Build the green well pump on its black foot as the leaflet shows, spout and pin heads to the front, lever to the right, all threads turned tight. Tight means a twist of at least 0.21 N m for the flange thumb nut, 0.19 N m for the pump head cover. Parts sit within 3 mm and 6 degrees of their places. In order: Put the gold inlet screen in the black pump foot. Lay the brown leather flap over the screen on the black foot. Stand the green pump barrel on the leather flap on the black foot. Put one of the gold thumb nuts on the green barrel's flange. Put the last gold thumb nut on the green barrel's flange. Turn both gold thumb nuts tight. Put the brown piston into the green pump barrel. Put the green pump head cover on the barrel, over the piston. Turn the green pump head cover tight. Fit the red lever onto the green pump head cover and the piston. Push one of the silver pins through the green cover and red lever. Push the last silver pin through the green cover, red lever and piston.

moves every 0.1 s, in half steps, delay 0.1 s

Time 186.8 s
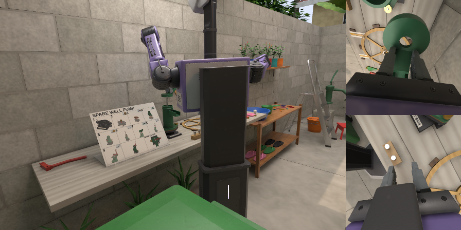C513 R546583590454587481463500593036e645498582 L492540624519597517436500577034e470451539

L501462382
L501498392
L501524420
L503536445
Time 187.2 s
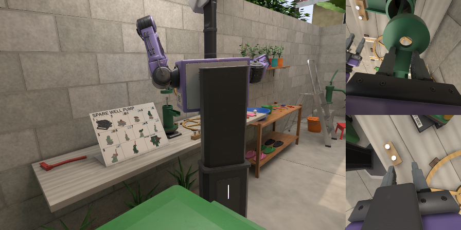C513 R546582589454587481463500593036e645498582 L492537607520597516437500577034e468444525

L501534471
L502526487
L501514496
hold
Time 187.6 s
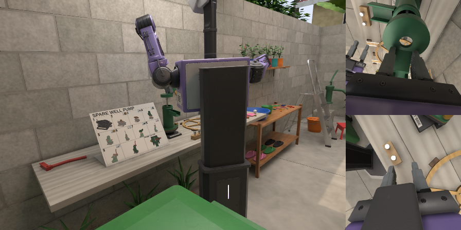C513 R546583590454587481463500593036e645498582 L492543603520597516437501577034e468444525

L500498497
L500496497503500500500
hold
hold
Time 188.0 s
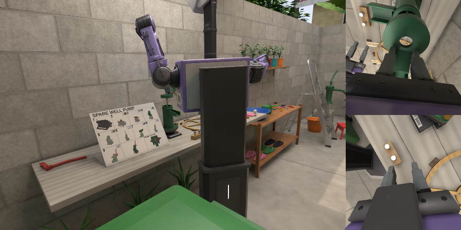C513 R546583590454587481463500593036e645498582 L492543603520597516437500577034e467444525

L501496498500500500500
hold
hold
L501498498
L501500498
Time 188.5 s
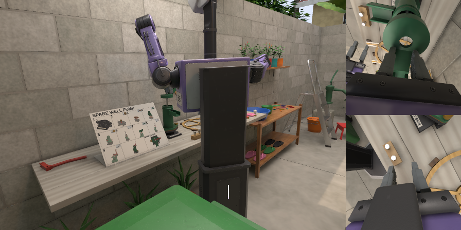C513 R546583590454587481463500593036e645498582 L492543603520597516437500577034e468444525

L501504496
L501506496
L501508496
L501510498
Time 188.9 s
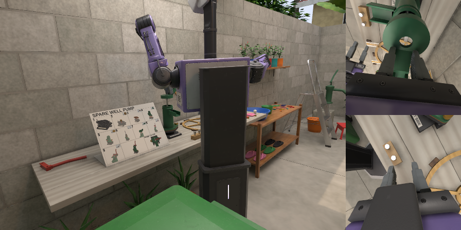C513 R546583590454587481463500593036e645498582 L492544603520597516437500578034e467445526

L501510498
L500512500
L500510500
L500510497
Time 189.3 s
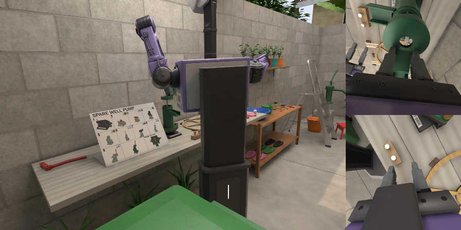C513 R546583590454587481463500593036e645498582 L492547603520597516437500577034e467445527

L501510498
L501510498
L501510498
L500510497
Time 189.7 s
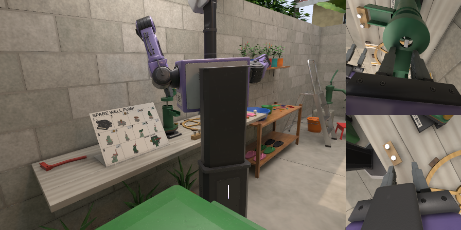C513 R546583590454587481463500593036e645498582 L492549603520597516437500577034e467446528

L500510497
L498510499
L501510498
L501510498
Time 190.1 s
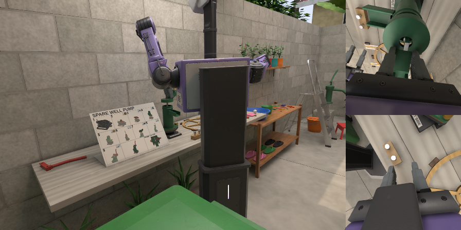C513 R546583590454587481463500593036e645498582 L492551603520597516437500577034e467446530

L501512498
L501512498
L500512497
L500510497
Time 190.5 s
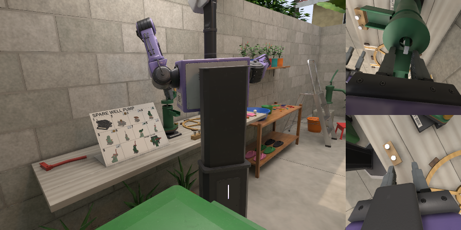C513 R546583590454587481463500593036e645498582 L492554603520597516437500577034e467447531

L498510499
L500510500
L501510498
L501510498
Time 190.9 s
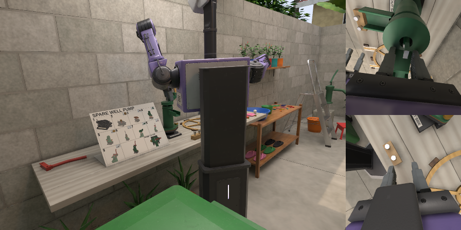C513 R546583590454587481463500593036e645498582 L492556603520597516437500577034e467448533

L501510498
L501510498
L500508497
L500506497
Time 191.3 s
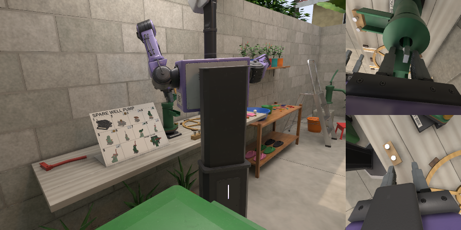C513 R546583590454587481463500593036e645498582 L492558603520597516437500578034e467449534

L501502498500500500500
hold
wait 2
L501500498500504500500
L502500497500512500500
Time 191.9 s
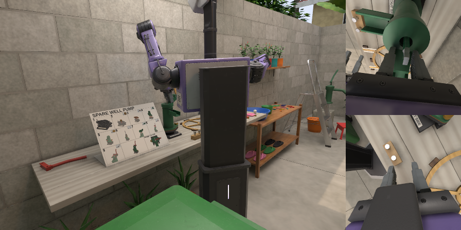C513 R546583589454587481463500593036e645498582 L492559603520597516437500578034e467449534

L504498495500522500500
L505498494500532500500
L506498492500540500500
L505498489500546500500
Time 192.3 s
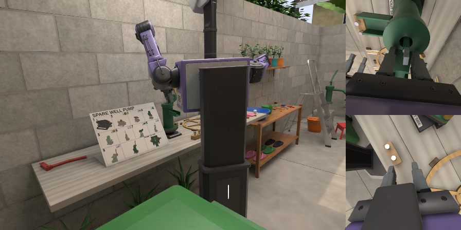C513 R546583590454587481463500593036e645498582 L493559602522597514447500585034e464450534

L505498489500548500500
L505498489500550500500
L504498488498550499500
L504498488498550499500
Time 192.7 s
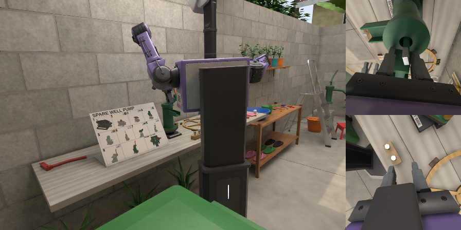C513 R546583590454587481463500593036e645498582 L493559601524597508471500596034e458453535

L504498488498550499500
L502498487498550499500
L502498487498550499500
L502498487498548499500
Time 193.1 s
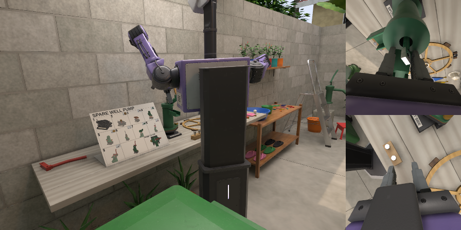C513 R546583590454587481463500593036e645498582 L494559599525597501498500600034e454456536

L501498488498540499500
hold
hold
hold
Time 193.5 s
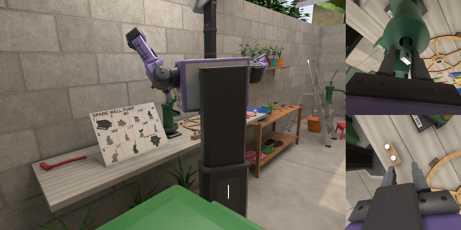C513 R546583590454587481463500593036e645498582 L494559598525597496518500598034e452458537

hold
L501502498498502499518
hold
L501502498
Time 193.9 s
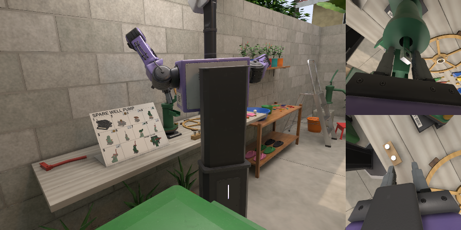C513 R546582589454587481463500593036e645498582 L494559597525597495519500598052e451458537

hold
hold
hold
hold
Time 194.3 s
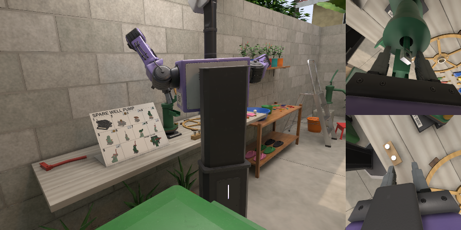C513 R546583589454587481463500593036e645498582 L494559597525597495519500598052e451458538

L500492500500500503500
L498482499
L497464500501500508500
L497448500502500511500
L500436503504500515500
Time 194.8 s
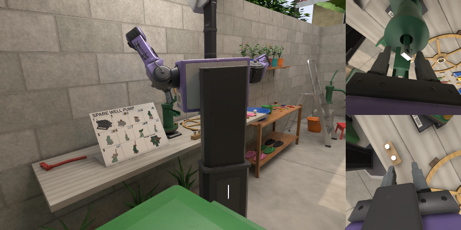C513 R546583590454587481463500593036e645498582 L493555597522597495519500598052e453456535

L505430506504500518460
L518440513503500520460
L529454518503500520460
L542476528503500520480
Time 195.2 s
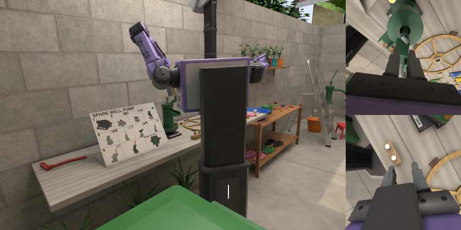C513 R546582589454587481463500593036e645498582 L495545599512599498519500598010e460450533

L551496532503500520500
L552514530503500517500
L545528523503500512500
L532536513503500510500
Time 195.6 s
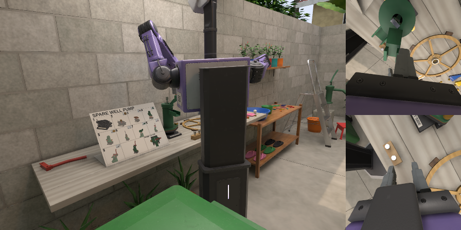C513 R546583589454587481463500593036e645498582 L503546603502600499519501598000e471450538

L518540506
L507536500
L502528497
L501516498
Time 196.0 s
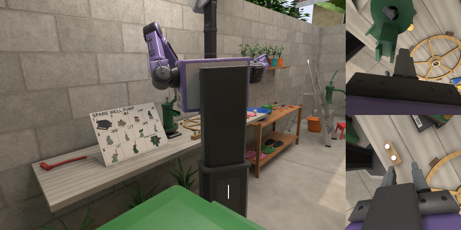C513 R546582589454587481463500593036e645498582 L505551604500600500519500598000e475451541

hold
L500504500
hold
hold
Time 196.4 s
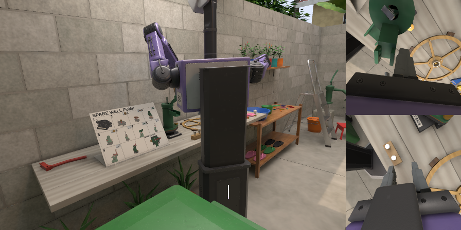C513 R546582589454587481463500593036e645498582 L505552604500600500519500598000e475451541

hold
L500500490
L500500480
L502498462
L503498445
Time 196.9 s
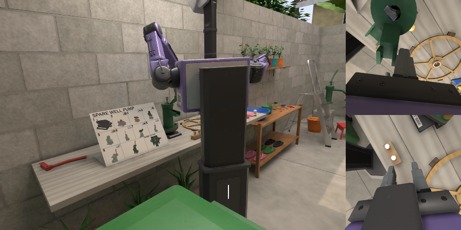C513 R546583590454587481463500593036e645498582 L505553602500600500519500598000e475450540

L496498430
L486500421
L468500418
L453500422
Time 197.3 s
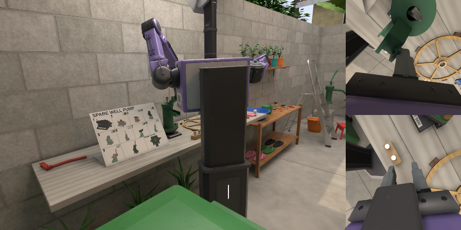C513 R546582589454587481463500593036e645498582 L504552590500600500519500598000e473446532

L436500432
L422502444
L415502461
L412502476
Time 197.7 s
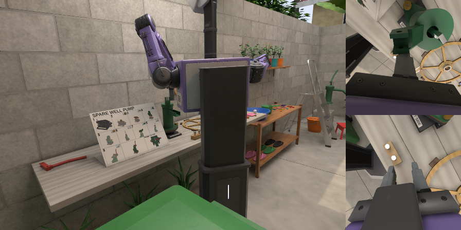C513 R546582589454587481463500593036e645498582 L495553582500600500519500598000e467444524

L410502494
L410500512
L412500533
L418500552
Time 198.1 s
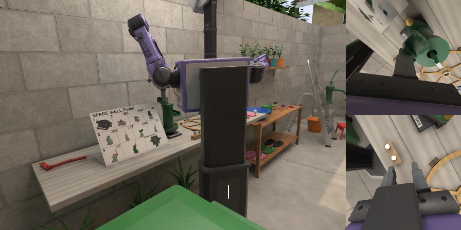C513 R546582589454587481463500593036e645498582 L479553582500600500519500598000e457446519

L431502569
L446502582
L464502587
L480500589
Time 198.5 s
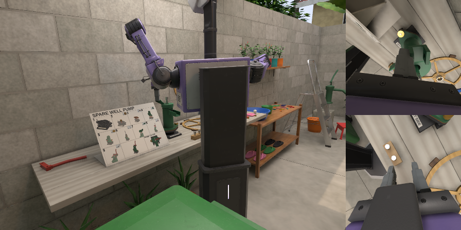C513 R546582589454587481463500593036e645498582 L470553591500600500519500598000e454449524

L498500588
L512500585
L532502582
L547502578
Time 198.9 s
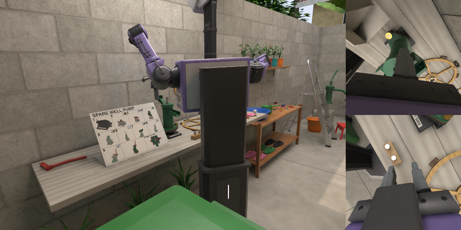C513 R546582589454587481463500593036e645498582 L470553607500600499519501598000e456455537

L565500567
L579500555
L586500538
L591500524
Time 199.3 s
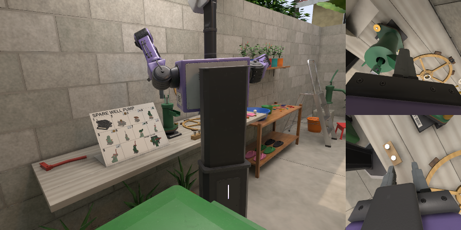C513 R546583590454587481463500593036e645498582 L481553616500600499519501598000e464458545

L591500504
L591500487
L586500466
L581500450
